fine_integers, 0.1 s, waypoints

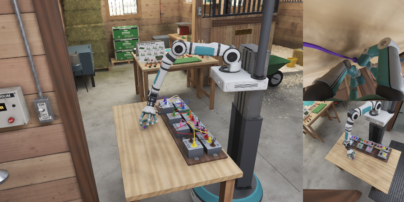R 674 36 -2, 27 53 -80, 37 71 60, 49, tips 0 28 100, 26 -8 108, 20 28 146, -20 28 147, -26 -8 108. Base. Camera 620 1524 891, 0 -91 -42, -100 2 -5
67444,3555,-197,6774,27665,9232,4853,0,2804,10000,2556,-792,10849,2026,2782,14621,-2023,2775,14669,-2576,-849,10838,0,0,0

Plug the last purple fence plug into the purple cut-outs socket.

67457,3588,-624,6794,27641,9209,4782,0,2802,9999,2563,-819,10884,2025,2796,14616,-2083,2837,14667,-2548,-823,10968,39,43,1
